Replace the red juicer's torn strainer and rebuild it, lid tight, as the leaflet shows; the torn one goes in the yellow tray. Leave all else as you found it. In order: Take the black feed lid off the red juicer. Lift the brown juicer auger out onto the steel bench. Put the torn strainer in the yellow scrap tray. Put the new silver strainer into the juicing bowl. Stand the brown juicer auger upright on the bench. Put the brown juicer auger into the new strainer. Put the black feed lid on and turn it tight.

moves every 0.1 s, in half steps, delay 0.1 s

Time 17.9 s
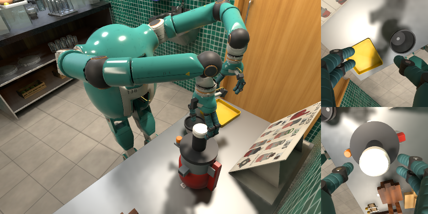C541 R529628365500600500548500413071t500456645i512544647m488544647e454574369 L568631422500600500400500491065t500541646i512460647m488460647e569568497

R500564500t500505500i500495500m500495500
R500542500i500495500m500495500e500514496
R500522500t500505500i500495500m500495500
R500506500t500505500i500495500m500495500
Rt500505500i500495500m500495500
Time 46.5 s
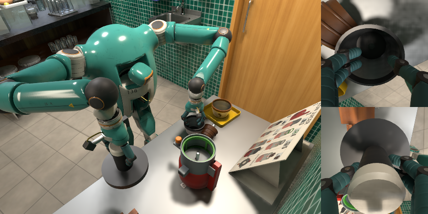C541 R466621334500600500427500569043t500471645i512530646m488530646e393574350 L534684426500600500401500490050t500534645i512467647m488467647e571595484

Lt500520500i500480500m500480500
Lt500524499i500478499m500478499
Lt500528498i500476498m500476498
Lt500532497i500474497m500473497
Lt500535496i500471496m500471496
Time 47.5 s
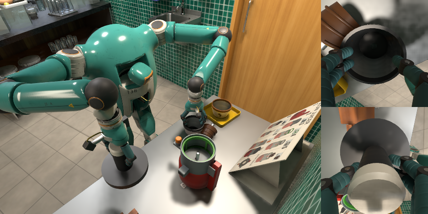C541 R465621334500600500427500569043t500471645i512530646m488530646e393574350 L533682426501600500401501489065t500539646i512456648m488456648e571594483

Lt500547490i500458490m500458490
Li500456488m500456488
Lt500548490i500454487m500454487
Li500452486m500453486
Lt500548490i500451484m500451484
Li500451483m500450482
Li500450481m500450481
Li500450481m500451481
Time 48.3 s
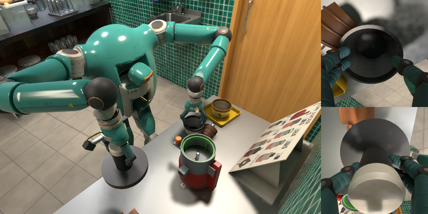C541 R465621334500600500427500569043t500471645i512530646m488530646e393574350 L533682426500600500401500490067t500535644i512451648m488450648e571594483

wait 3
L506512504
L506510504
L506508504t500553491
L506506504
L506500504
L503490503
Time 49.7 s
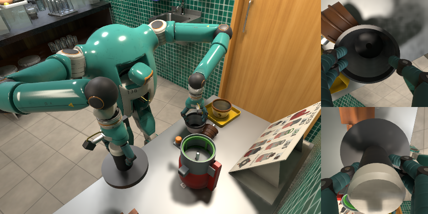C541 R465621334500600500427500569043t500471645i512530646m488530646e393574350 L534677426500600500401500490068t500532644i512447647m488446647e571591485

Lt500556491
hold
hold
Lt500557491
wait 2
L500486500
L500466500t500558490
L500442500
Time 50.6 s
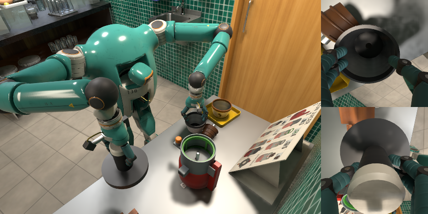C541 R466621334500600500427500569042t500470645i512530646m488530646e393574350 L534674426500600500401500490068t500532644i512447647m488446647e571590485

L498422496
L497410484
L497406469t500559489
L494412452e484454468
L492420438
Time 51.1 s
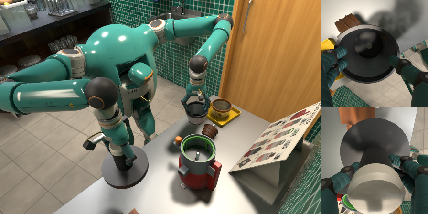C541 R466621334500600500427500569042t500470645i512530646m488530646e393574350 L533653421500600500401500489068t500532645i512447647m488447647e570580486

L492424433
L492426432t500560489
L491430425
L490440419
L490460408t500560488
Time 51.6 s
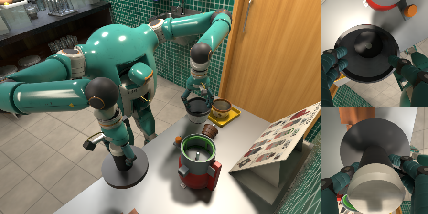C541 R466621334500600500427500569042t500470645i512530646m488530646e393574350 L531631400499600500401499489068t500532645i512447647m488447647e561570468

L489480402
L488492398t500561487
L488498398
L488500405
L491500414t500562487
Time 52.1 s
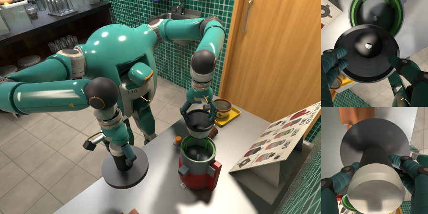C541 R466621334500600500427500569042t500470645i512530646m488530646e393574350 L527629373499600501401499489068t500532645i512447647m488447647e544573445

L493500435
L497502458
L499500478
hold
hold
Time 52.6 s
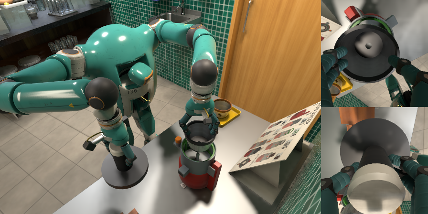C541 R466621334500600500427500569042t500470645i512530646m488530646e393574350 L526629363500600501401500489068t500532645i512447647m488447647e533575437

hold
L502500499
L499506498
L495520498
L495536498
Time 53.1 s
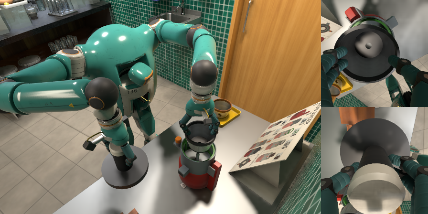C541 R466621334500600500427500569042t500470645i512530646m488530646e393574350 L526630363500600500401500489068t500532645i512447647m488447647e533575437

L497552499500498500500
L500552500
L498542501
L498526501
hold
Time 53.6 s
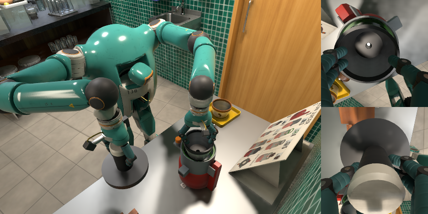C541 R466621334500600500427500569042t500470645i512530646m488530646e393574350 L526642362500600500401500489068t500532645i512447647m488447647e535582437

L500502500
hold
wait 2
L500502500
L500506500
L500510500
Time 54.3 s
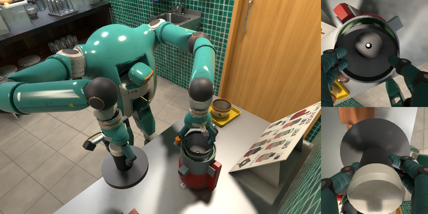C541 R466621334500600500427500569042t500470645i512530646m488530646e393574350 L526643362500600500401500489068t500532645i512447647m488447647e535582436

L500510500
L500510500
L500510500
L500512500
L500512500
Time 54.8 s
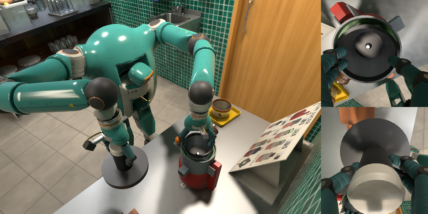C541 R466621334500600500427500569042t500470645i512530646m488530646e393574350 L526646362500600500401500489068t500532645i512447647m488447647e535584436

L500510500
L498510501
L498510501
L500512500
L500512500
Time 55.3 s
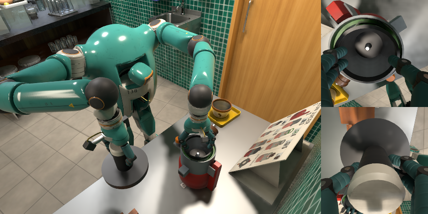C541 R466621334500600500427500569042t500470645i512530646m488530646e393574350 L526649362500600500401500489068t500532645i512447647m488447647e535585436

L500510500
L500510500
L500510500
L500510500
L500510500
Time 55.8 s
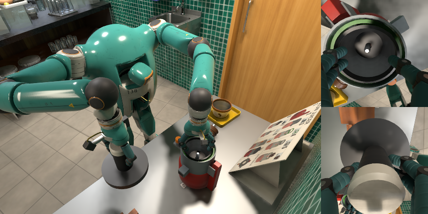C541 R466621334500600500427500569042t500470645i512530646m488530646e393574350 L526652362500600500401500489068t500532645i512447647m488447647e535587436

L500516500
L500500500
hold
hold
hold
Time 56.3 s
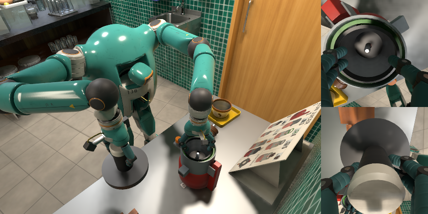C541 R466621334500600500427500569042t500470645i512530646m488530646e393574350 L526652362499600500401500489068t500532645i512447647m488447647e535587436

hold
hold
R500498500 Lt500530498i500489497m500490497
L503500501t500515500i500506499m500507499
L503500501t500512500i500509499m500510500
L500500500t500506500i500512500m500512500
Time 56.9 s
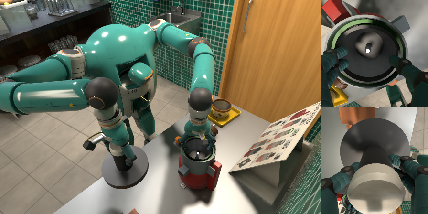C541 R466621334500600500427500569042t500470645i512530646m488530646e393574350 L527652363500600500401500488067t500536645i512452646m488452646e535587436

L500502500t500496500i500512500m500513500
L503502501t500496500i500512500m500512500
Lt500496500i500510500m500510500
L504496500t500496500i500505500m500505500
L503484501t500495500i500504500m500504500
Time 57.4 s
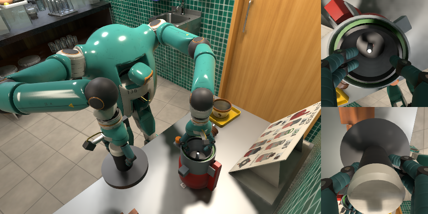C541 R466621334500600500427500569042t500470645i512530646m488530646e393574350 L527652363500600500401500489049t500534645i512468646m488468646e536587436

L501470502t500481495i500513497m500513497
L506458515500490500500t500499500i500501500m500501500
L513454529500480500500
L520470541500472500500
L524492549500466500500
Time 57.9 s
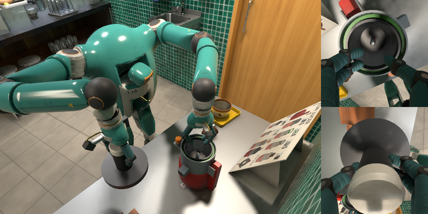C541 R465621334500600500427500569042t500470645i512530646m488530646e393574350 L529643367500600500402500479040t500528645i512472646m488472646e542581442

L525502552502464499500
L523502551502464499500
L523504551500464500500
L523504553501464502500
L525504552501464502500
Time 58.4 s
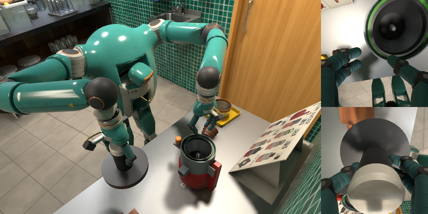C541 R465621334500600500427500569042t500470645i512530646m488530646e393574350 L536643381500600499415500448043t500530645i512470646m488470646e555578455

L524504549500466500500
L521502548502466499500
L519502544502470499500
L515502533500478500500
L510502522501486502500
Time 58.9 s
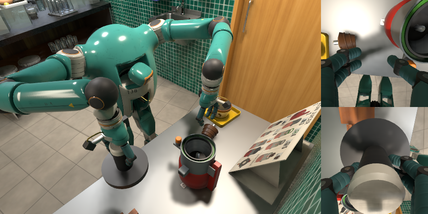C541 R465621334500600500427500569042t500470645i512530646m488530646e393574350 L541644393500600499434500424043t500530645i512470646m488470646e562577466

L505502511503492501500
hold
L500500500500500500500
hold
Lt500505500i500495500m500495500
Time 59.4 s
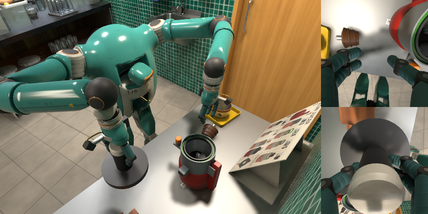C541 R465621334500600500427500569042t500470645i512530646m488530646e393574350 L542644395500600500438500421043t500530645i512470646m488470646e562577467

L503502501500494500500t500513500i500487500m500487500
L504508505500488500500t500521500i500479500m500479500
L507514510500480500500t500525500i500475500m500475500
L506518515500474500500t500520500i500480500m500480500
L507520516500468500500
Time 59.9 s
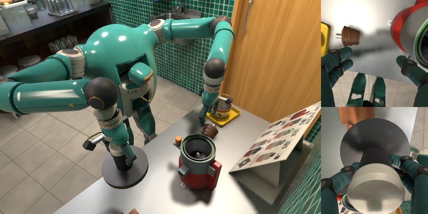C541 R466621334500600500427500569042t500470645i512530646m488530646e393574350 L543646397500600500448500415090t500554646i512447647m488447647e563578469

L508522518500464500500
L508524518500464500500
L508524518500464500500
L510522517502466499500
L510522517500466500500e505500511
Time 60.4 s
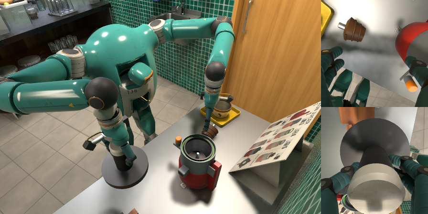C541 R466621334500600500427500569042t500470645i512530646m488530646e393574350 L545652402500600500478500402105t500562646i512440647m488440647e566579472

L510524517500464500500
L508522518500464500500
L508524518500464500500
L510524517500464500500
L510522517502466499500
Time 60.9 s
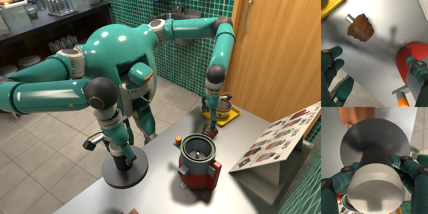C541 R466621334500600500427500569042t500470645i512530646m488530646e393574350 L548659406500600500512500401105t500562645i512440647m488440647e568581476

L508522518502466499500
L508524518500464500500
L508524518500464500500
L510522517499466498500
L510522517499466498500
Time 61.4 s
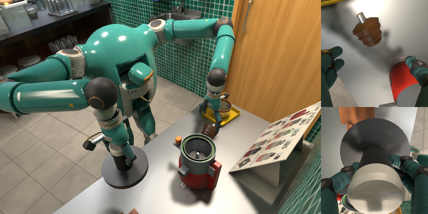C541 R466621334500600500427500569042t500470645i512530646m488530646e393574350 L550665411500600500544500410105t500562645i512440647m488440647e569583480

L508524518500464500500
L508524518500464500500
L507522516500466500500
L506520515500470500500
L507514512500478500500
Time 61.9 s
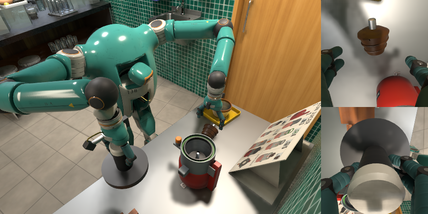C541 R466621334500600500427500569042t500470645i512530646m488530646e393574350 L553671416500600500571500429105t500562645i512440647m488440647e570586483

L506508508500486500500
L502504504500492500500
hold
hold
L500512500
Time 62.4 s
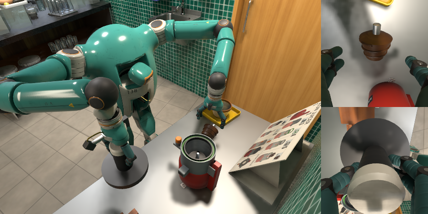C541 R466621334500600500427500569042t500470645i512530646m488530646e393574350 L554673417500600500577500437105t500562645i512440647m488440647e571586484

L502522499e499506492
L502532499
L501538497
L499542498
L502540499
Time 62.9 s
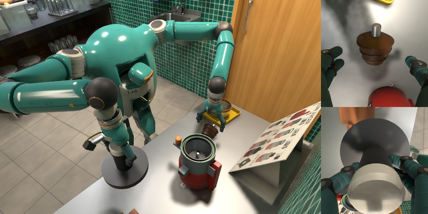C541 R466621334500600500427500569042t500470645i512530646m488530646e393574350 L554681417500600500577500436105t500562645i512440647m488440647e570590482

L502540499
L502540499
L500534500
L500524500
L500514500
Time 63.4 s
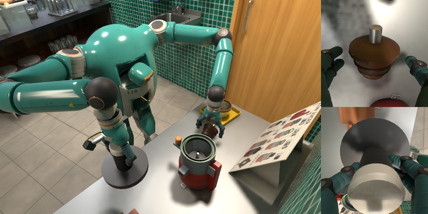C541 R466621334500600500427500569042t500470645i512530646m488530646e393574350 L554691417500600500577500436105t500562645i512440647m488440647e570596480

L500506500
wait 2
Lt500495500i500503500m500504500
Lt500494500i500504500
Li500504500m500504500
Li500504500m500505500
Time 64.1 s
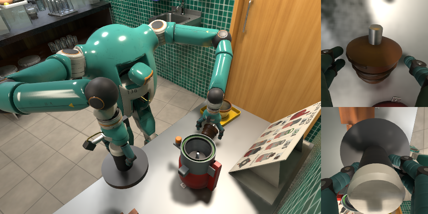C541 R466621334500600500427500569042t500470645i512530646m488530646e393574350 L554692417500600500577500436098t500557645i512442647m488443647e570597480

Li500504500
Lt500499500i500505500m500505500
Lt500498500i500505500m500505500
Lt500497500i500505500m500505500
Lt500496500i500505500m500505500
